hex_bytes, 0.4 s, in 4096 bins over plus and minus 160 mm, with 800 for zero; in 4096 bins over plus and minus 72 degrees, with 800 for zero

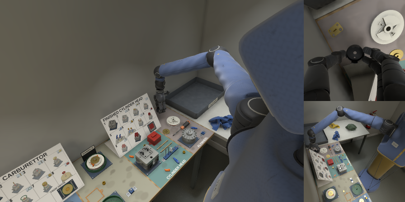R 32 950 1200, -3 100 6, 38 6 -92, 46, tips 0 -35 176, 15 34 178, -15 34 178. Camera 1042, -2 59 81, 100 3 0

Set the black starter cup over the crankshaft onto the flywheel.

860ADC57D99283B782CB2800800800800800800800800800
